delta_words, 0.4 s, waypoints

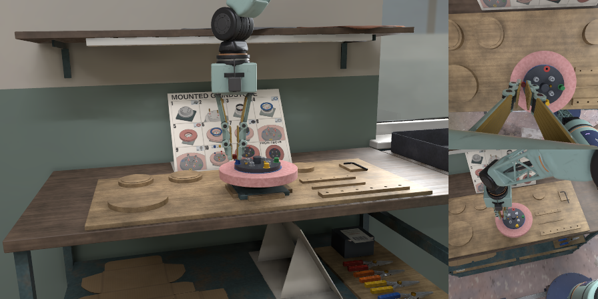R 22 251 1136, -1 100 0, 100 1 4, 13. Base. Camera 381, -1 21 98, 100 3 0

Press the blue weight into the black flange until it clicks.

R right 7 up 22 away 5 ccw 14 close 13
